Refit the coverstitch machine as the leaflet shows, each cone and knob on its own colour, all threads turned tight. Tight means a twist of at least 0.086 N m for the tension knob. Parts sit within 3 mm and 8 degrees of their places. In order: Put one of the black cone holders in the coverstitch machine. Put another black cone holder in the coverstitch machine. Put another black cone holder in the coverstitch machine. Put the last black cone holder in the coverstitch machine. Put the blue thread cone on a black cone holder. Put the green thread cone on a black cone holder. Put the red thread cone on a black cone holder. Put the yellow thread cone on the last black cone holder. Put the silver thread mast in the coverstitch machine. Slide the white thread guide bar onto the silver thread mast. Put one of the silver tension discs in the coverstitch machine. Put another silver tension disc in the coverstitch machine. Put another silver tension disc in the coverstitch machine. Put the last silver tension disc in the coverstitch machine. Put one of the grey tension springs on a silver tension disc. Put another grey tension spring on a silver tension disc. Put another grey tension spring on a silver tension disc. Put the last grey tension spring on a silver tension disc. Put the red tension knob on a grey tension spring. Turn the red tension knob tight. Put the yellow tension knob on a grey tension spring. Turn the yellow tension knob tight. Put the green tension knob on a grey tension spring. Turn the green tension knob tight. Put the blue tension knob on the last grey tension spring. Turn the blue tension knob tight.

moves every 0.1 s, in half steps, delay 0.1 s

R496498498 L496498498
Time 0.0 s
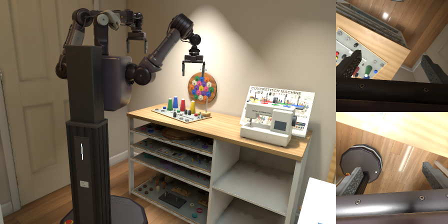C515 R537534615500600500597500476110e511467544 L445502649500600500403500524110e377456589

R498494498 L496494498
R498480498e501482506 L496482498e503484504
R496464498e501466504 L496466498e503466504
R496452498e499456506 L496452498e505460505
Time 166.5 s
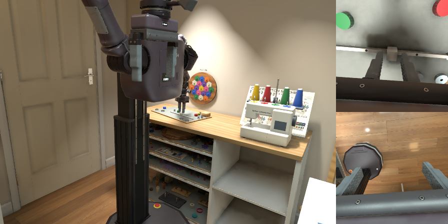C515 R489513385500600500440500420110e434446435 L527613685500600500565500424032e512484637

L498512500
L498506500
hold
hold
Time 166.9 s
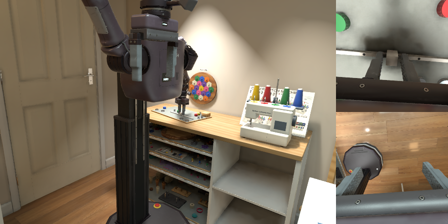C515 R489513384500600500440500420110e434446435 L527615685500600500565500424032e512486637

hold
hold
L500500500
hold
hold
hold
L500500500500500500495
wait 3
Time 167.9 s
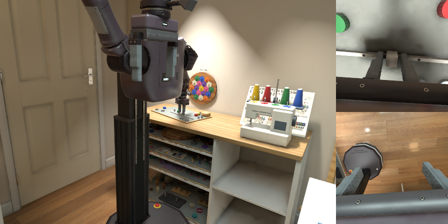C515 R489513384500600500440500420110e434446435 L527615685500600500565500424027e512486638

L498498500500500500495
hold
L498498500500500500495
hold
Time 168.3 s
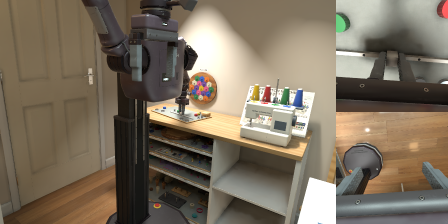C515 R489513384500600500440500420110e434446435 L527615685500600500565500424020e512486637

L500500500500500500495
hold
L500488498500500500495
L498468498
L502442500
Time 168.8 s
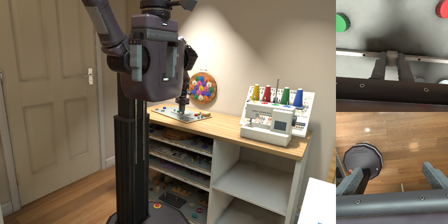C515 R489513385500600500440500420110e434446435 L527611685499600500565500424019e512483637

L510418499
L525406495
L541406493500498500500e504440470
L560414491498498500504
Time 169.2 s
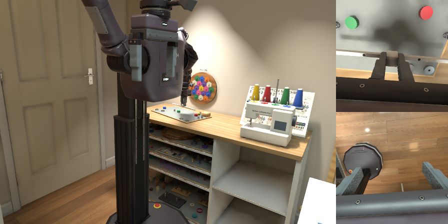C515 R489513384500600500440500420110e434446435 L533593685499600500565501424019e513470631

L572424491498496500500
L580432490
L582434490500498500500
L582436490500498498500
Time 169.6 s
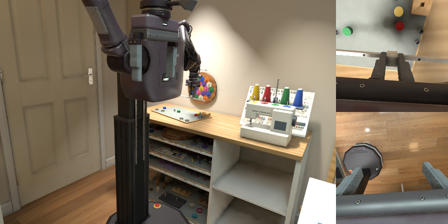C515 R489513384500600500440500420110e434446435 L552575682499600500567500426019e519461626

L582436490500496498500
L582434490
L582436490498498500500
L584438490498496500500
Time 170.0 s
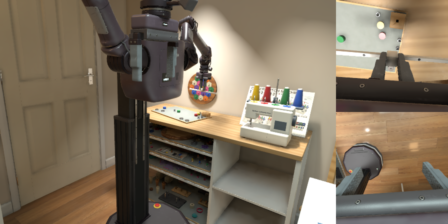C515 R489513384500600500440500420110e434446435 L569562680500600500568500427019e527457622

L586440489500496500500
L584442486
L584442486500498500500
L583442478500496498500
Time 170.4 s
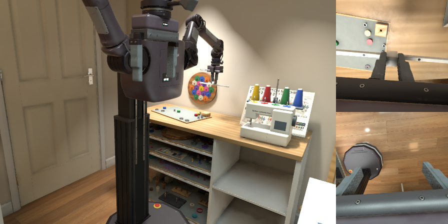C515 R489513384500600500440500420110e434446435 L589549677499600500570500429019e538456618

L579444466500496498500
L574444453500496500500
L570446442500496500500
L565450434
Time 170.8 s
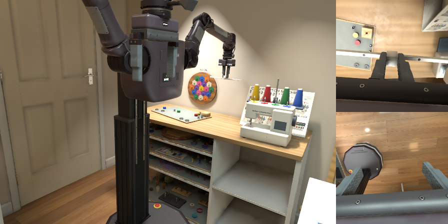C515 R489513384500600500440500420110e434446435 L608536665499600500573501431019e547453612

L561454429498496498500
L560458427
L558464423500496500500
L559468419500496500500
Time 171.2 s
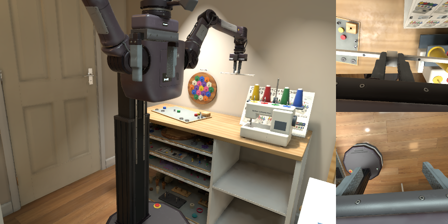C515 R489513385500600500440500420110e434446435 L622528649499600500575500434019e553450605

L559470417500496500500
L559474417500496500500
L559480417498496500500
L559484417498496498500
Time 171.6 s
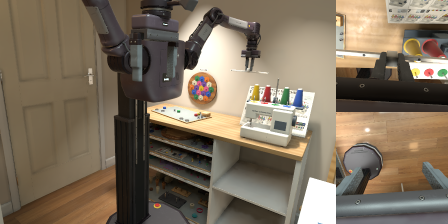C515 R489513384500600500440500420110e434446435 L637523630499600500577500436019e561450596

L561486417500496498500
L561488417500496500500
L561494415500496500500
L559496415
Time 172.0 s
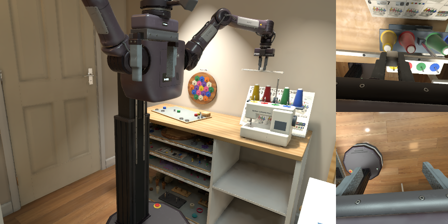C515 R489513384500600500440500420110e433446435 L649521613499600500579501438019e570453586

L557496418498496498500
L549504430
L537516446
L525522465500498500500
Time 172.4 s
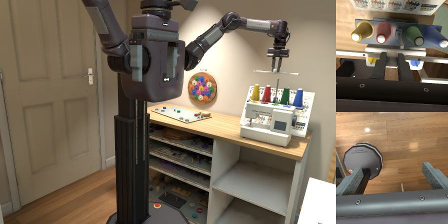C515 R489513384500600500440500420110e433446436 L661523597499600500580500440019e578459578

L510524485
L500520496
hold
hold
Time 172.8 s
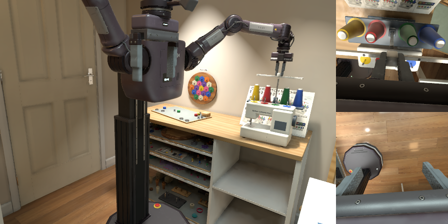C515 R489513384500600500440500420110e433446436 L663527595499600500580501440019e580461578

hold
hold
hold
hold
L496498501
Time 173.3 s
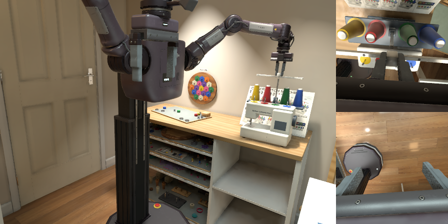C515 R489513384500600500440500420110e433446436 L663527595499600500580501440019e580461578

L494498501
hold
hold
hold
L501498506500500498500
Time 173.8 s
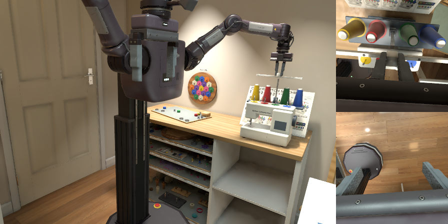C515 R489513384500600500440500420110e433446436 L662527595499600500580501440019e580460578

L504500513
L506502515502500498500
L504502513
L501500506502500498500
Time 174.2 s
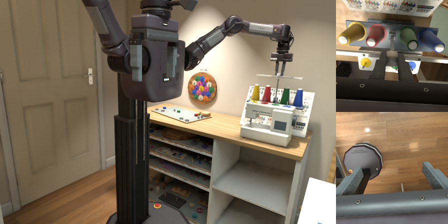C515 R489513384500600500440500420110e433446436 L664528598500600501580500440019e581462578

L498502502
L496502500
L496502500
L496506500
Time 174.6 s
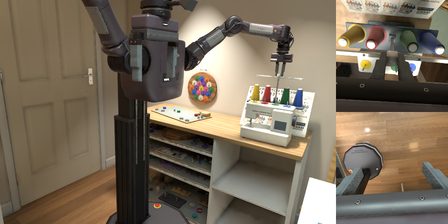C515 R489513384500600500440500420110e433446436 L664529598501600502580500440019e581462579

L496510500
hold
hold
hold
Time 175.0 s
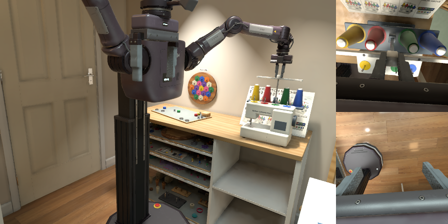C515 R489513384500600500440500420110e433446436 L664530598501600502580500440019e581462579

L498508500
L498516500
L496518500
L496512500
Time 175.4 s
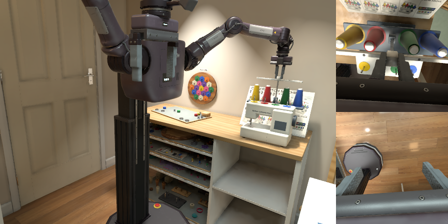C515 R489513384500600500440500420110e433446436 L664533598501600502580500440019e581463580

hold
hold
L498500502500500500522
hold
hold
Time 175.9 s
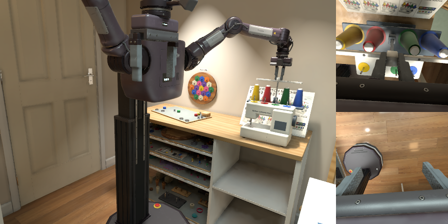C515 R489513384500600500440500420110e433446436 L664534598501600502580500440019e581463580

hold
hold
hold
L496494500
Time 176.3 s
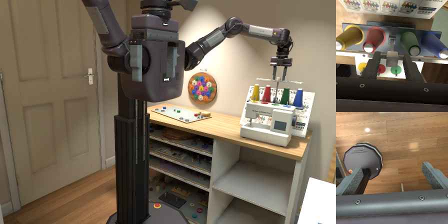C515 R489513384500600500440500420110e433446436 L664534598501600502580500440041e581463580

L492482501
L487468504
L483456508
L481450508
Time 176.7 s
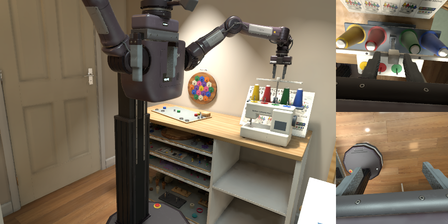C515 R489513384500600500440500420110e433446436 L663530599501600502580500440041e579461580

L483458506
L489472505
L494488501
hold
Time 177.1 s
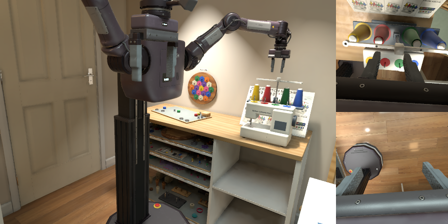C515 R489513384500600500440500420110e433446435 L661522600501600502580500440041e577458579

hold
hold
hold
B500500505
